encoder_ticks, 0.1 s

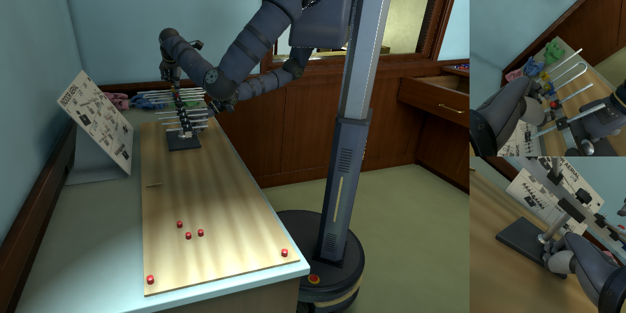R joints 16 -3 -55 67 -11 -23 28, 474 166 791, 26 25 -93, 71 60 36, 0, tips 34 67 99, 20 42 63, 5 40 64, -10 37 58, -22 37 54. L joints 30 28 -29 97 51 -75 -18, 547 136 971, -1 0 -100, -65 76 0, 15, tips 15 -27 125, 14 -70 126, 6 -44 74, -10 -40 66, -22 -39 60. Torso joints 825. Base. Camera -166 1140 1298, 37 -80 -46, -91 -42 -1
2232,2010,1424,2806,1918,1782,2368,0,34,67,99,20,42,63,5,40,64,-10,37,58,-22,37,54,2388,2362,1715,3155,2623,1200,1848,15,15,-27,125,14,-70,126,6,-44,74,-10,-40,66,-22,-39,60,825,0,0,2048

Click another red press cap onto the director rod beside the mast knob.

2225,2003,1433,2780,1896,1795,2370,0,33,56,107,20,42,64,5,40,64,-10,37,58,-22,37,55,2392,2361,1715,3149,2626,1198,1846,14,15,-27,125,14,-67,125,6,-44,75,-10,-40,66,-21,-39,60,824,0,0,2048
